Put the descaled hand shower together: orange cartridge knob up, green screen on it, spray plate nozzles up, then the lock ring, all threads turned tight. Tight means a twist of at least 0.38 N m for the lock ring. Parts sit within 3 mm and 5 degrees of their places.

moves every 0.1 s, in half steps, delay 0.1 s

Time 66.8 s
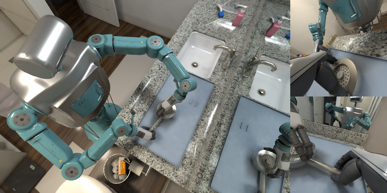C563 R503712300531587538578500438017t515529624i521561625m504562625e412687253 L528706332500600499587500550096t516515621i521390622m504392625e510649397

hold
hold
hold
L500500500500500500500
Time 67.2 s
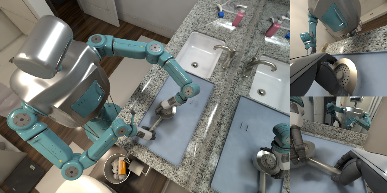C563 R503712300531587538578500438017t515529624i521561625m504562625e412687253 L528706332500600499594501533096t516515621i521390622m504392625e509649391

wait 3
L500500500
hold
Lt497490502
hold
Lt498493502i499506502m501508502
L500504500t500498501i500502501m500502501
L499506498502498499500t500501500i500499500m500499500
L499506498502496499500t500501499i500498499m500499499
L500506500502492499500t500501498i500498498m500498498
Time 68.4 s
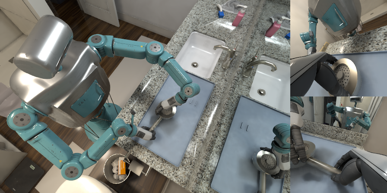C563 R503712300531587538578500438017t515529624i521561625m504562625e412687253 L527706332500600499594500534096t515517621i521389621m504391625e509649391

L498504501500482500500t500501498i500498498m500497498
L498502501500466500500t500504498i500494496m500492495
L500500500500436500500t501507496i500493496m500491494
L500500500500410500500t498505497i500496497m500494495e497492596
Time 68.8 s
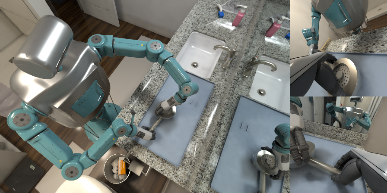C563 R503712300531587538578500438017t515529624i521561625m504562625e412687253 L527706332500600500589500546096t515520618i522386619m504387622e510650396

Rt501518494i500490497 L500500500498398501500t497502498i500499499
L500500500498398501500t500500499
L499498498498406501500e485472571
L499498498497414499500t502500500e488458548
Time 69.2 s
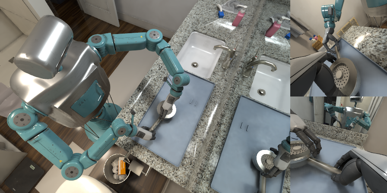C563 R503712300531587538578500438017t515530624i522561625m504562625e412687253 L527707332500600501539499592096t514525616i522382616m504381618e508648415

L499500498500420500500
L499500498498426501500
L499500498498430501500e497472507
L500500500500428500500
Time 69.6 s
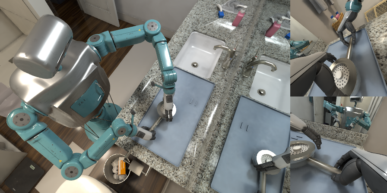C563 R503712300531587538578500438017t515530624i522561625m504563625e412687253 L527707331500600501482499598096t515524616i522382616m504381618e506640422

L502500499500424500500
L503498498499418498500
L503498498499410498500e512502455
L502498496500402500500
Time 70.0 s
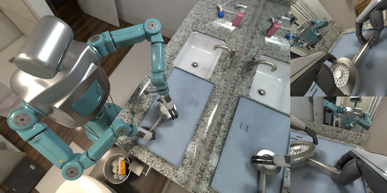C563 R503712300531587538578500438017t515530624i522561625m504563625e412687253 L527707331500600501434499575096t515524616i522382616m504381618e507639420

L501498497500396500500
L502502499500394500500e512506407
L503502501500394500500
L503500501500396500500
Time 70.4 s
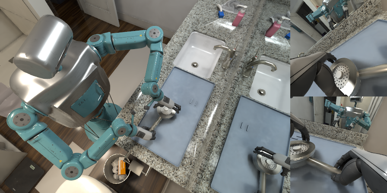C563 R503712300531587538578500438017t515530624i522561625m504563625e412687253 L527706331499600500401500512096t515524616i522382616m504381618e510639405

L501500502502396499500e496514411
L500502500503396501500e489494408
L499502498501396502500e483472409
L500500500500400500500e480470420
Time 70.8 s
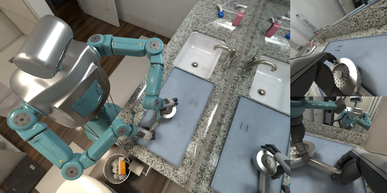C563 R503712300531587538578500438017t515530624i522561625m504563625e412687253 L528707331500600500420500440096t515524616i522382616m504381618e509641386

L501496502501424497500e483478442
L500498500502454499500
L500500500500476500500
L500502500500488500500
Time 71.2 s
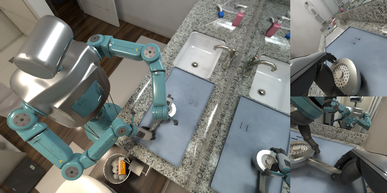C563 R503712300531587538578500438017t515530624i522561625m504563625e412687253 L528706331500600500464500407096t515524616i522382616m504381618e505636374

hold
hold
L501500502t500499501i500500501m500502502
Lt500493505i500506504m500508505
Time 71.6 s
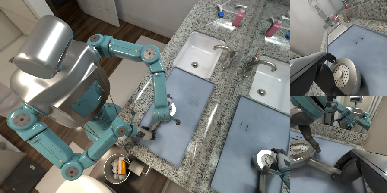C563 R503712300531587538578500438017t515530624i522561625m504563625e412687253 L528706331500600500469500405096t515524616i522382616m504381618e505637373

L501500502t500488507i500511507m500513507
L501500502i500512507
Lt500496502i500505503m500505503
Ri498488496m501493497 L500502500500504500500t500492503i500502500m500499499
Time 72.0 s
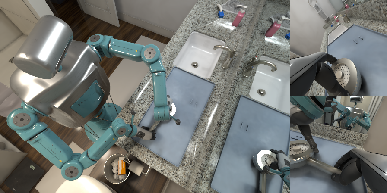C563 R503712300531587538578500438017t515530624i522561625m504563625e412687253 L528706332500600500469500405096t515519620i522388622m504391624e505637374

L500502500498516501500t500486504i499506501m500500499
L500504500498534501500t500480505i499509502m500503499
L500504500498566501500t500481505i500510503e508474535
L500504500498592501500i501510503
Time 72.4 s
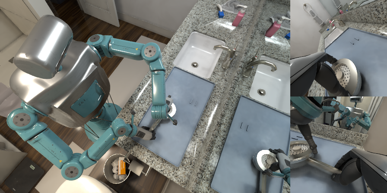C563 R503712300531587538578500438017t515530624i520561625m504562625e412687253 L528706331501600500453501412096t516517621i520388622m504391623e506636376

L500504500499606503500i501509503m500503501
L500504500501610502500i501509502e511476581
L498504501499610503500
L499504503499610503500e503486595
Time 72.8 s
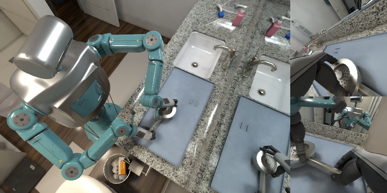C563 R503712301531587538578500438017t515530624i520561625m505562625e412687253 L528706331501600500405501468096t516517621i521390622m504391623e508630388

Rt502517495i500489497m500494498 L499504503498610501500
L498502501498610501500
L501502502500610500500t498482505m500504501e491520598
L501504502500606500500
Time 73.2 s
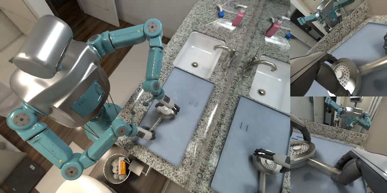C563 R503712300531587538578500438017t516529624i521561626m504562625e412687253 L527706331499600500410499544096t516516622i521389621m504390623e508629408

L501504502500590500500t497483504m500505501
L501504502498574501500e492488521
L501504502498566501500
L503502501497562499500e498502508
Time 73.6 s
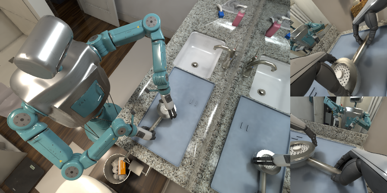C563 R503712300531587538578500438017t516529624i521561626m504562625e412687253 L527706332499600501452499588096t515515622i522389621m504390623e506629418

L503502501499560498500e503538512
L503502501500560500500e506560510
L503502501498562501500e507566503
L502502499498572501500t499485503i500510503m500507501e507574489
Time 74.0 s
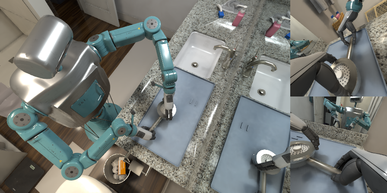C563 R503712301531587538578500438017t516529624i521561626m504562625e412687253 L527706332500600501493499600096t515515622i522389621m504390623e507635420

L501502502498588501500e512572462
L501502502498600501500
L500502500498606501500
L500502500500608500500
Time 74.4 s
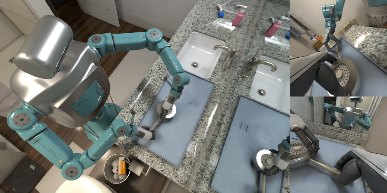C563 R503712300531587538578500438017t516529624i521561626m504562625e412687253 L528707332500600500554500584096t515514622i522389621m504390623e509648413

L500500500500608500500
L500500500500582500500e498498407
L500500500500540500500
hold
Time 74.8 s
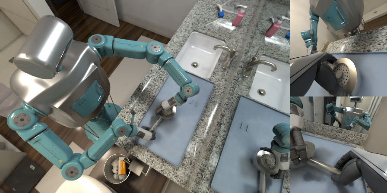C563 R503712300531587538578500438017t516529624i521561626m504562625e412687253 L528707332500600500594500534096t515515621i522390621m504390623e509650392

hold
Lt500486504i500509503m500506501
Lt500494502i500504502m500503501
L500500500500498500500t500499500i500499500m500499500
L500500500500496500500t500500499i500499499m500499499
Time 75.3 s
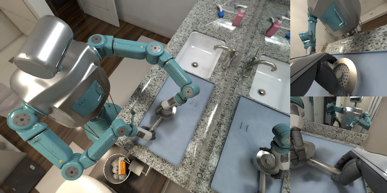C563 R503712300531587538578500438017t516529624i521561626m504562625e412687253 L528707332500600500594500533096t515516621i522389621m504390623e509650391

L500500500500492500500t500501499i500499499m500498499
L500500500500482500500t500502498i500498498m500498498
L500500500500468500500t500504498i500497498m500497498
L500502500500438500500t501507496i500494496m500494496
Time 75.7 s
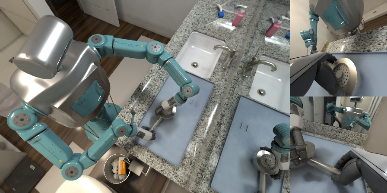C563 R503712300531587538578500438017t516529624i521561626m504562625e412687253 L528707332500600500592500540096t515517620i522387620m504388622e510650393

L500500500500412500500t500506497e497492596
L498498501498398501500t499504498i499498499
L500498500498396501500t500502499
L499500498498404501500e485474573
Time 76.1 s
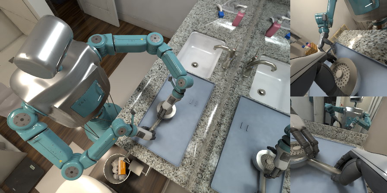C563 R503712300531587538578500438017t516529624i521561626m504562625e412687253 L528707332500600501556499583096t515524616i522382616m504382618e509649410

L499500498499412498500
L500500500500418500500i500499500e491460531
L500500500498424501500
L499500498498428501500e496486512
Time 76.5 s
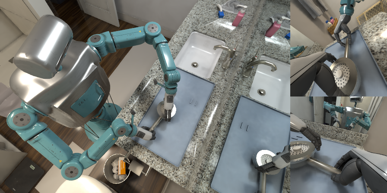C563 R503712300531587538578500438017t516529624i521561626m504562625e412687253 L528707332501600501494499600096t515525616i521382617m504382618e507642422

L499500498498426501500
L500500500500420500500
L503498498499414498500
L503498498499406498500
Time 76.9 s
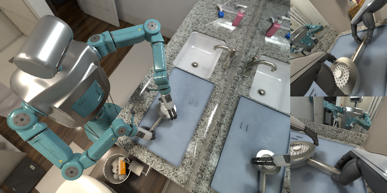C563 R503712300531587538578500438017t516529624i521561626m504562625e412687253 L527707332499600501444499583096t515525616i521381617m504382618e507641422

L503498498499398498500
L502500499500396500500
L502500499500394500500e512508407
L502500499500394500500
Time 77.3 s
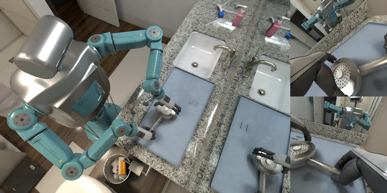C563 R503712300531587538578500438017t516529624i521561626m504562625e412687253 L528707331500600500404500526096t515525616i521381617m504382618e509644411

L502500499502396499500
L500502500503396501500e496502408
L498502501501396502500e491470407
L500500500500396500500e484452411
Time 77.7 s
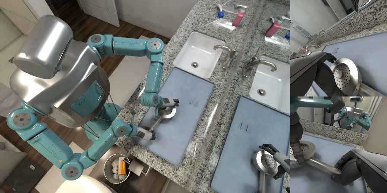C563 R503712300531587538578500438017t516529624i521561626m504562625e412687253 L528707332500600500412500453096t515525616i521381617m504382618e510646391

L500498500502402499500e479454418
L500498500502428499500e482468441
L502498499500458500500e489482467
L500498500500480500500
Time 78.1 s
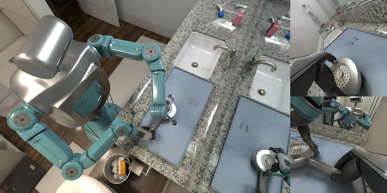C563 R503712300531587538578500438017t516529624i521561626m504562625e412687253 L528707332500600500460500408096t515525616i521381617m504382618e506637375

L500500500500490500500e496492493
Le497492495
hold
hold
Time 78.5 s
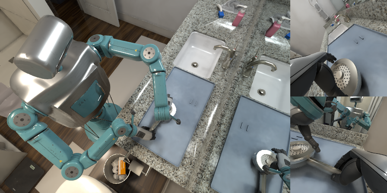C563 R503712300531587538578500438017t516529624i521561626m504562625e412687253 L528706332500600500470500405096t515525616i521381617m504382618e505635373

hold
L498502501t500498501i500506503m500503502
L498502501t500491506i500511507m500509506
L499502498t500488507i500513507m500512507
L499502498500502500500t500489505i500507504m500507504
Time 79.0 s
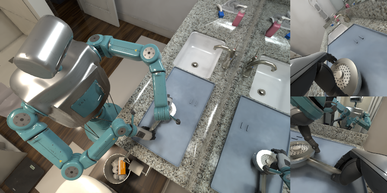C563 R503712300531587538578500438017t516529624i521561626m504562625e412687253 L528707332500600500470500405096t515522618i521386620m504385620e505635373

Lt500494502m500505502
L499504498498504501500t501488504i500508503m500500499
L499504498500516500500t500483505i500512504m500502500
L499504498500534500500t499479506i500516505m500504500
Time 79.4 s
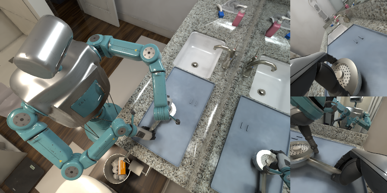C563 R503712300531587538578500438017t516529624i521561626m504562625e412687253 L528707332500600500468500405096t515518620i521389622m504391624e505635373

L500504500500564500500m500505501
L500504500500592500500t499481505i499515505e510470550
L500504500501608502500m500505501
L500504500501610502500e509472575
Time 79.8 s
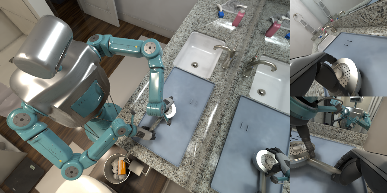C563 R503712300531587538578500438017t516529624i521561626m504562625e412687253 L528707331501600500432500426096t515517621i521389622m504391624e506631380

L500506500500610500500
L497506499500610500500
L497506499501610502500e504512604
L498506501501610502500
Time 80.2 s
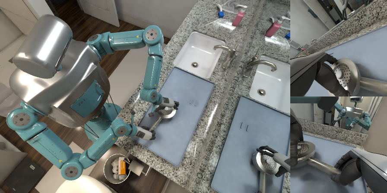C563 R503712300531587538578500438017t516529624i521561626m504562625e412687253 L528707331501600500400501496096t515517621i521389622m504392624e508627396

L497506502501610502500e493526597
L497506502501608502500
L497506502498592501500
L497506502498574501500
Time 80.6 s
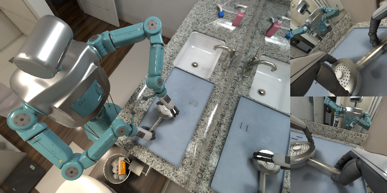C563 R503712300531587538578500438017t516529624i521561626m504562625e412687253 L528707331500600501426500567096t515517621i521389622m504392624e507631415

L498506504501566502500
L499506503501562502500
Rt501518494 L499506503500560500500e503530508
L499506503500560500500e505556511
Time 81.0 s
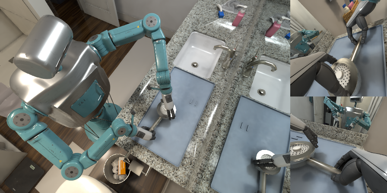C563 R503712300531587538578500438017t516529624i521561626m504562625e412687253 L527707331500600500467500594096t514517621i521389622m503391624e506630419

L499506503501560502500e507568503
L498506501501572502500e507574489
L499506503500588500500e512574462
L499506503500602500500
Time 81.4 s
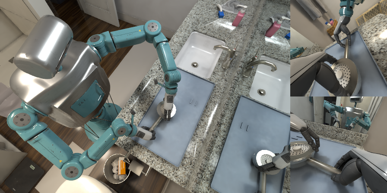C563 R503712300531587538578500438017t515529624i521561626m504562625e412687253 L527707331500600500511500599096t514517621i521389622m504391624e507642420

L499506503500608500500
L501506502501610502500
L501506502503610501500
L500504500500582500500e498498407
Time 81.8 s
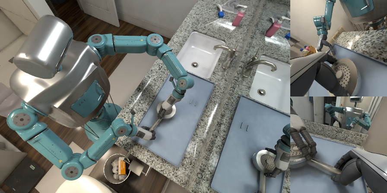C563 R503712300531587538578500438017t515529624i521561626m504562625e412687253 L527707332500600499576500565096t514517621i521389622m504391624e510651403

L498504501500540500500
hold
hold
L500500500500500500500
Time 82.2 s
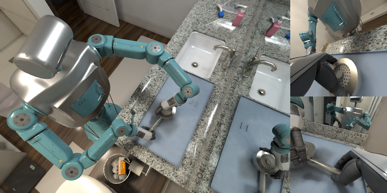C563 R503712300531587538578500438017t515529624i521561626m504562625e412687253 L527707332500600499594501534096t515518621i521390622m504392624e509650391

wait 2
Lt499481505m502504500
hold
L500502500t499490504i500508503m501502501
L500504500502500499500t500499500i500501500m499500500
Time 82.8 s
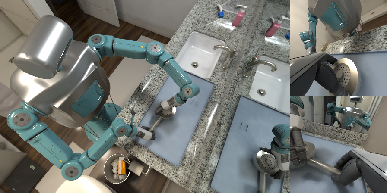C563 R503712300531587538578500438017t515529624i521561626m504562625e412687253 L527707332500600499594501534096t514518621i521390623m504392624e509650391

L501504502502498499500t501500500i500499500m499499500
L501504502500496500500t500501499i500499499m499498499
L501504502500488500500t500501499i500498498m500497498
L501502502500478500500t501502498i500497498m500497498
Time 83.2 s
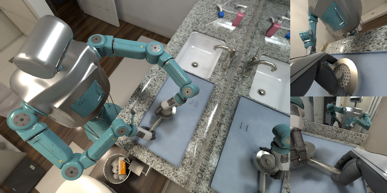C563 R503712300531587538578500438017t515529624i521561626m504562625e412687253 L527707332500600500594500535096t514520620i521389622m504391624e509650391

L503502501502458499500t501505496i499491493m500492495
L502502499502426499500t502506495i499488491
L499500498499404498500t500503498e496488602
L497498499497396499500i500499499m501498499
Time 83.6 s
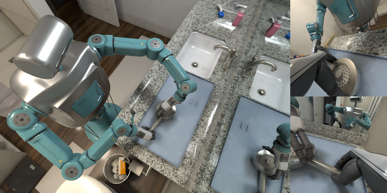C563 R503712300531587538578500438017t515529624i521561626m504562625e412687253 L528708332500600501578499562096t515525616i521382617m503383619e510651401

L499498498498400501500t500499501i500503502
L499500498498410501500e487470562
L500498500499418498500
L500498500500422500500
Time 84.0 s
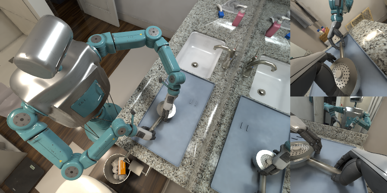C563 R503712300531587538578500438017t515529624i521561626m504562625e412687253 L527708332500600501519499598096t515526616i521381616m504382618e508646419

L499500498498426501500
L499502498498428501500e496494509
L499500498500424500500
L502498499500418500500
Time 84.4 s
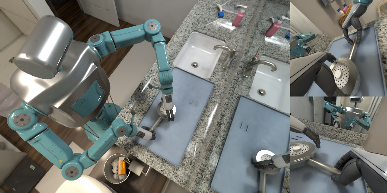C563 R503712300531587538578500438017t515529624i521561626m504562625e412687253 L527708332500600501466499594096t515525616i521381616m504382618e506641423

L503498498499412498500
L503500498499404498500
L502500499499398498500e516508428
L502500499500394500500
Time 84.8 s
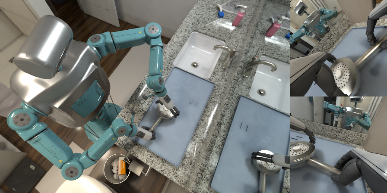C563 R503712300531587538578500438017t515529624i521561626m504562625e412687253 L527707331500600500417500556096t515525616i521381616m504382618e508643417

L503498498500394500500
L502500499500396500500e506510404
L500502500502396499500
L500502500503396501500e493494407
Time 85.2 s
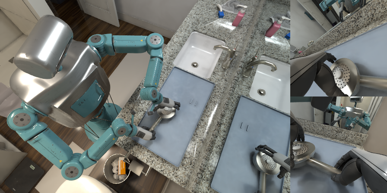C563 R503712300531587538578500438017t515529624i521561626m504562625e412687253 L528707331500600499401500483096t515525616i521381616m504382618e510646399

L498502501501396502500e488466406
L500498500502396499500e482450415
L500498500502410499500e480458427
L502498499500438500500e485474453
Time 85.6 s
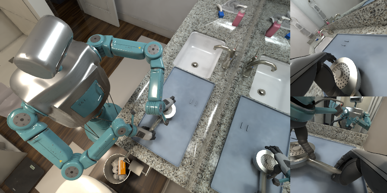C563 R503712300531587538578500438017t515529624i521561626m504562626e412687253 L527708332500600500440500420096t515525616i521381616m504382618e508641381

L501498502500466500500e490482473
L501498502500482500500
L500500500500492500500e496492490
hold
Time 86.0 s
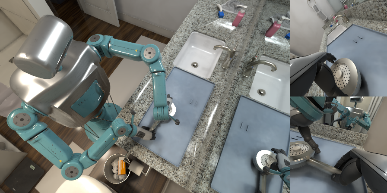C563 R503712300531587538578500438017t515529624i521561626m504562626e412687253 L528707332500600500468500405096t515525616i521381616m504382618e505636373

hold
hold
Lt500497502i500506504m500505504
Lt500490506i500511507m500511507
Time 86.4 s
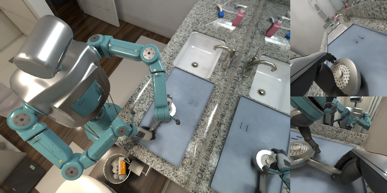C563 R503712300531587538578500438017t515529624i521561626m504562626e412687253 L528707332500600500469500405096t515525616i521381616m504382618e505636373

L500502500t500489506i500513507m500512506
L501502497500502500500t500491505i500507504m500507503
Lt500492503i500503501m500501500
L499502498500504500500t500485505i500508503m500502500
